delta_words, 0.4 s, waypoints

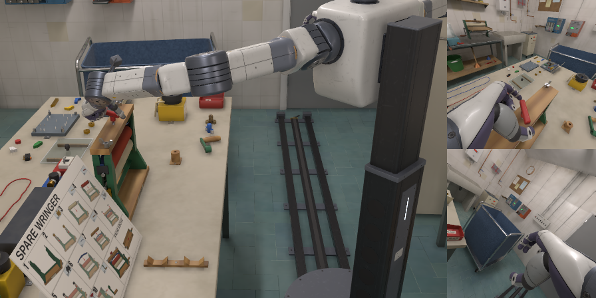R 363 549 2168, -30 87 39, -53 -50 69, 52, tips 15 13 124, 24 80 125, 7 80 125, -10 40 66, -22 39 59. L -345 591 1417, 33 76 56, 87 -2 -49, 43, tips 15 -7 124, 15 -87 126, 7 -43 74, -10 -40 66, -21 -39 60. Base. Camera 882, -1 45 89, 100 2 0

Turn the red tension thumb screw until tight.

R right 0 close 1t500500500i500501500m500500500r500500500l500500500 L right 1 up 1 away 1 tipnear 12 ccw 11 tipleft 2 close 1t500501500i500500500m500500500r500500500l500500500 B500500500
